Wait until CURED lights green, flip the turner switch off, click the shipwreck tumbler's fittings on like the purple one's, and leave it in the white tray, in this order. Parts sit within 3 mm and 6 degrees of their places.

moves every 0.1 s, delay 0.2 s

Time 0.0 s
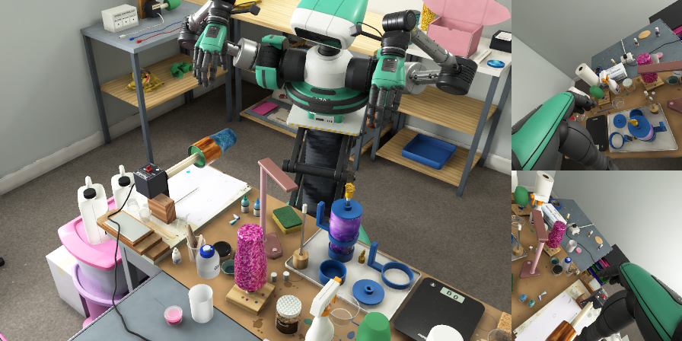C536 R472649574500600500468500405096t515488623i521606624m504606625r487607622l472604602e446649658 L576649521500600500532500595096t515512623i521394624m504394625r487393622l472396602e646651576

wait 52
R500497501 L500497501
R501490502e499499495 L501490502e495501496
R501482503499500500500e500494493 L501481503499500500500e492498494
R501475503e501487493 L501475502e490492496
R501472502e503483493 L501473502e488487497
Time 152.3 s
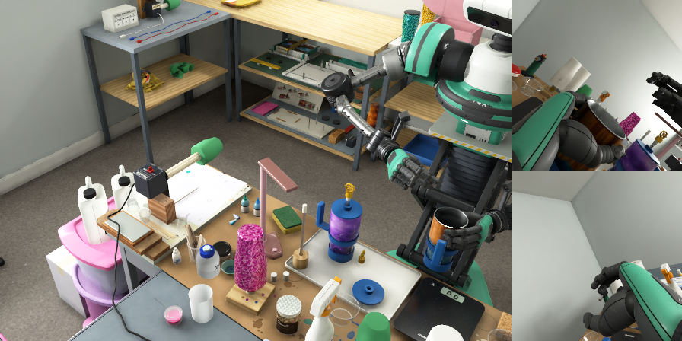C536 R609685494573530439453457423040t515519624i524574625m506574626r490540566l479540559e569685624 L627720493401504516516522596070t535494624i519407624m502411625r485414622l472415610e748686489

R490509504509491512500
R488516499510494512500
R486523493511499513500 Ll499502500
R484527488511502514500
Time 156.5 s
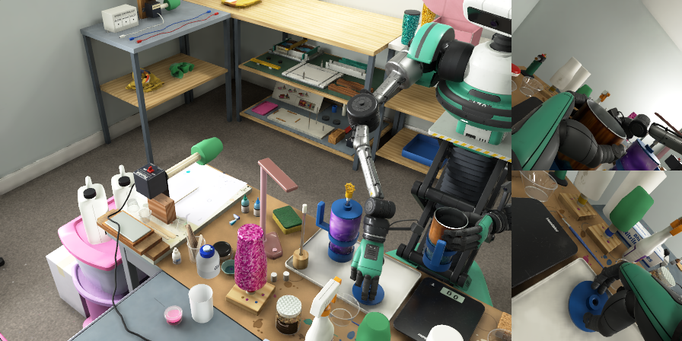C536 R577757470500600500467500406040t515519624i524574625m506574625r490540566l479540559e582681573 L627720493401504516516522596069t536494623i519407624m502411625r485414622l471415609e748687489

Rt500503500i500498500m500498500 Lt492440481l502500500
Rt500505500i500495500m500496500
hold
Rt500505500i500495500m500496500 Li501539496l499501500
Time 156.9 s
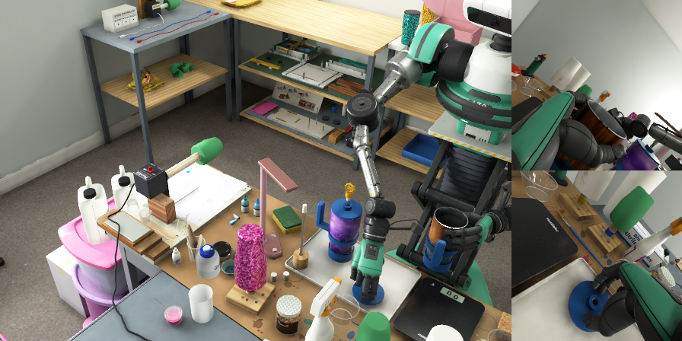C536 R577757470500600500467500406039t515520624i524574625m506573625r490540566l479540559e581681573 L627720493401504516516522596070t536494623i520407624m502411625r485414622l471415609e748687489

Rt500505500i500495500m500496500
Ri500495500m500496500
Rt500505500i500495500m500496500 Ll499500500
Rt500505500i500501500m500496500
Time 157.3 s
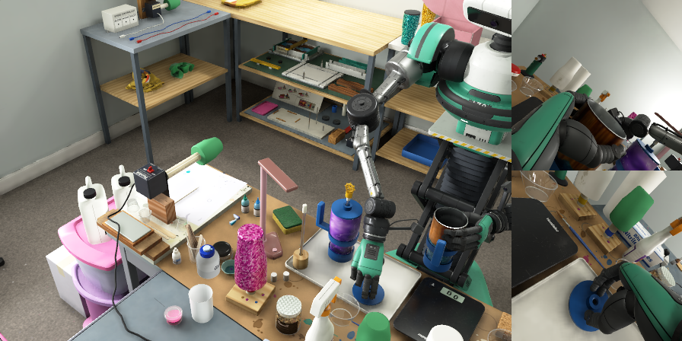C536 R577757470500600500467500406029t515524625i524569626m506568625r490540566l479540559e581680573 L627720493401504516516522596070t536494623i520407624m502411625r485414622l471415609e748687489

Rt500506500i500501500m500496501
Rt501500499m500496500
Rm500495500 Lr501508499l502499500
Rt501507498i499496499m500498498
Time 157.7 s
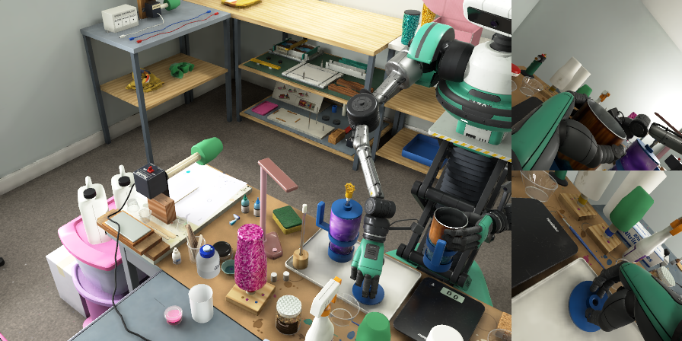C536 R577757470500600500467500406024t514527625i524568626m506564626r490540566l479540559e581680573 L627720493401504516516522596070t536494623i520407624m502411625r485414622l470415609e748687489

Rt501515497i499494499m500495498r500501498l500500498
Rt502523494i499491498m500493497r500500497 Ll501503501
Ri499491498m500492497l501500497
Rt500519494i499494498m499489495r500500497 Ll499504501
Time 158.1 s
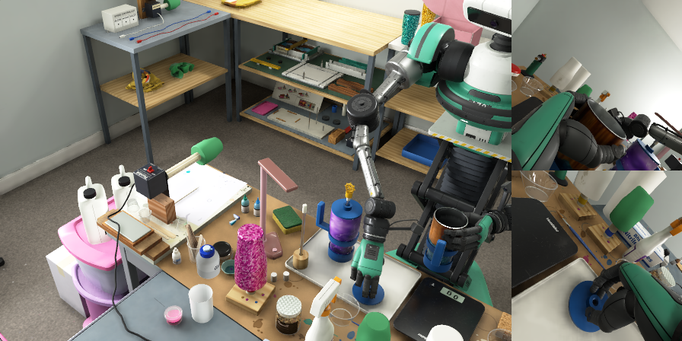C536 R577757470500600500467500406019t515530624i523564625m506563625r490541565l479540558e581680573 L627720493401504516516522596070t535494624i520407624m502411625r485414622l472414609e748687489

Ri499494498m499488495r500500497l501501498 Lm502520497r501509499l498502500
Rl500500498
Rt500518494r500500497l500500498
Ll499500500
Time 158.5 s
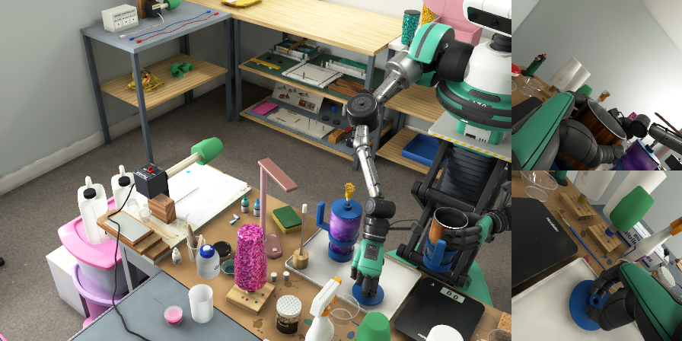C536 R576757470500600500467500406016t516531624i523562624m506563625r490540561l479540556e581681573 L627720493401504516516522596070t535494624i520407624m503411625r485414622l471415610e748687489

Rr500501497l500501498
R500499500
R501497500
R501489501t499515495i500496499m500490496r499501498l500501498
R502481501t499512497i500497500m500491497e492489503
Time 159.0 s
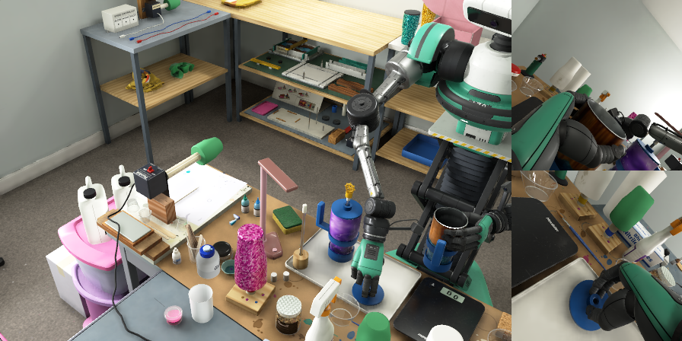C536 R577757470500600500467500406016t515531624i523562624m506563625r490541558l479541553e581680573 L627720493401504516516522596070t535494624i520407624m503411625r485414622l470415609e748687489

R502474501 L501499501
R503472500i499497499r500502499 Lt494440481l501500500
R502475501
R502481501
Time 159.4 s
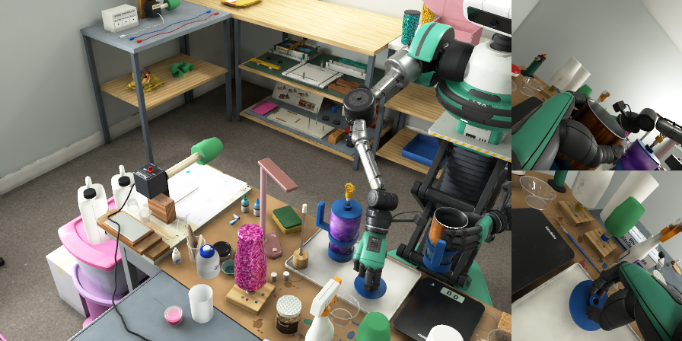C536 R577749470500600500466500406017t514531624i523562625m506564626r490542556l478542551e579677574 L627720493401504516516522596070t535494624i520407624m503411625r485414622l470415609e748687489

R501489500 Ll502502500
hold
Ll500501500
Ll498500500
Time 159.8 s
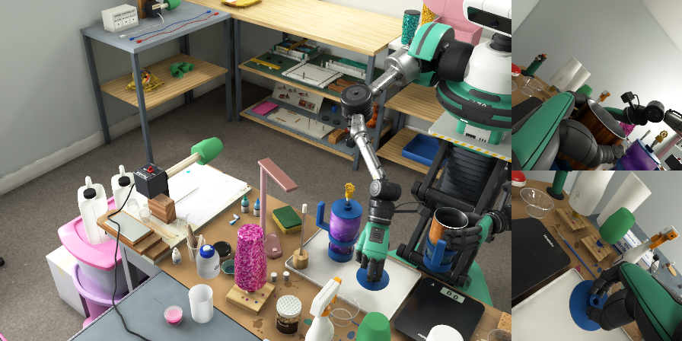C536 R578742470500600500466500406017t514531624i523562625m506564626r490543556l478542551e576674576 L627720493401504516516522596070t536494623i521407624m503411625r485414622l471415609e748687489

R501498501
R503492503
R504484506 L499499501
R506474509 L494499502l503499500
R508466511 L489499503l501499500
R510459514t501513496i500497499m500490496e487481512 L482499505l502500500
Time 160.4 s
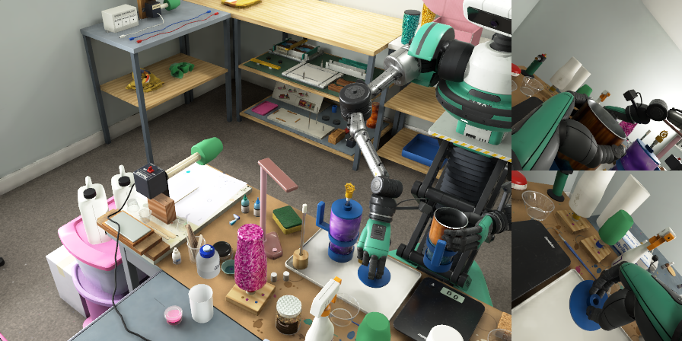C536 R579739471500600500466500406017t514531624i523562625m506564626r490543556l478542551e575673577 L627720493401504516516522596070t535494624i521407624m503411625r485414622l470415609e748687489

R511456516t501515495i500496499m499489495e487479513 L477501507499500500500l501503501
R512454516t501517494i500495498m499488494e488479513 L473502508
R513455516t501518494 L473503508l499502501
R517460517m500488495 L476504507
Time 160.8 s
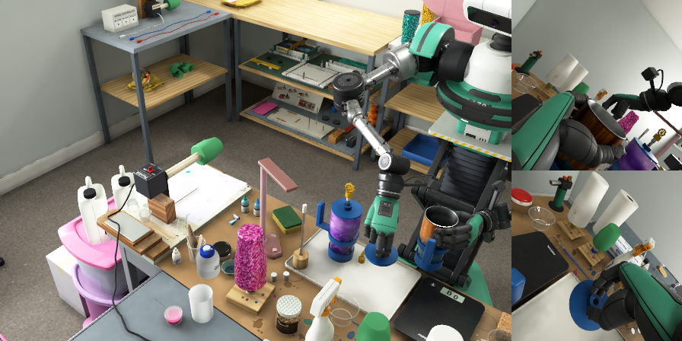C536 R583721477500600499466499406017t514531624i523562625m506563625r490543556l478542551e568664584 L618721495401503516516522596070t536494623i521407624m503411625r485414622l472415610e739692489

R521467519 L480506506
R527478520501499500500 L487507505
R531488521 L492507503e489504501
R533497520 L497506502
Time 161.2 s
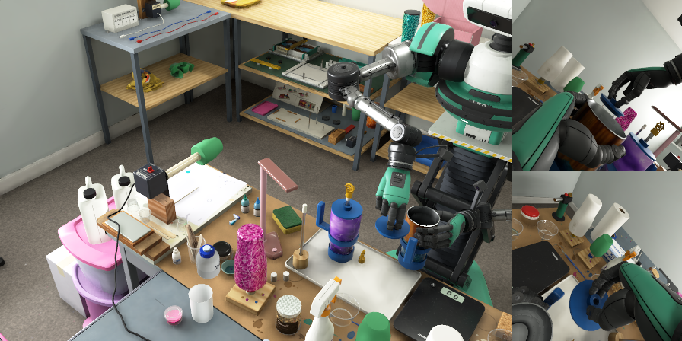C536 R591705485500600499466499406016t514531624i524561624m506563625r490543556l478542551e566659588 L608723498401503516516522596070t536494623i521407624m503411625r485414622l471415610e732697491

R531503519 L499505501
R525506517e500501501 L500504500499500499500
R520505515 L500502500
R513503511
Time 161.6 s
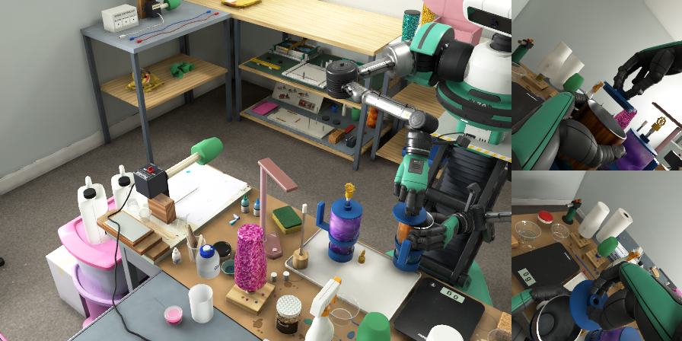C536 R602704492500600500467500406016t514531624i524561624m506563625r490543556l478542551e565660588 L607726498401504516516522596070t536494623i521407624m503411625r485414622l471415610e730698491

R509503507
R505501503 Lt493440481i500540495r501509499l499500500
R502500501
hold
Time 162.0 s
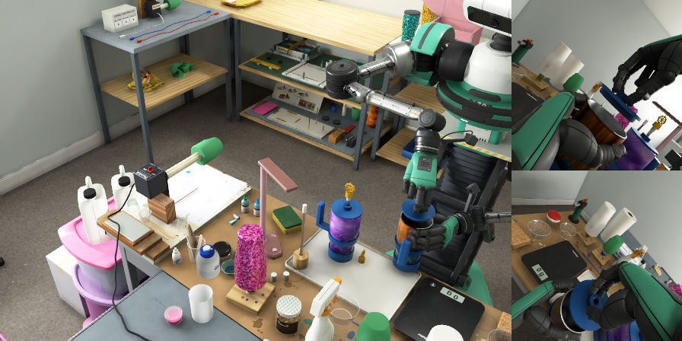C536 R609706497500600500467500406016t514531624i524561624m506563625r490543556l478542551e565660589 L607726498401504516517523596069t537494623i521407624m503411625r486414622l471415610e729698491

Lt492440481l502501500
hold
R500502500501500501500
R501505500 Ll499501500
R501508501501500501500
R501509501501500501500
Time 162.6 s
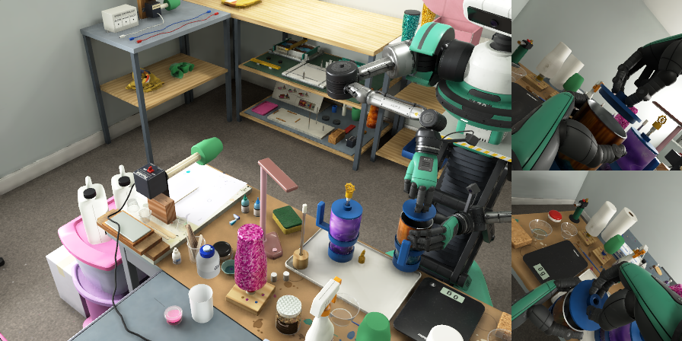C536 R609707497500600500467500406016t514531624i524561624m506563625r490543556l478542551e566660589 L607726498401504516517523596069t537494623i521407624m503411625r486414622l472415610e729698491

R501510501 Ll499502500
R501510500501500501500
R501510500
R500509500t502518494m499487494 Ll499499500
